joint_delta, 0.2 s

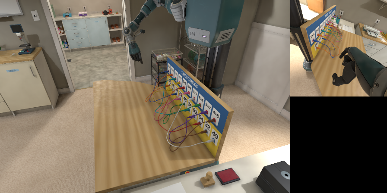R joints 57 110 -99 106 -42 62 88, 188 -409 234, -30 14 -94, 43 90 0, 40, tips 15 9 115, 15 84 116, 6 43 74, -10 41 66, -21 39 59. Torso joints 858. Base. Camera 771 601 689, -43 -72 -55, -85 53 -4

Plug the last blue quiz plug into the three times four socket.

done
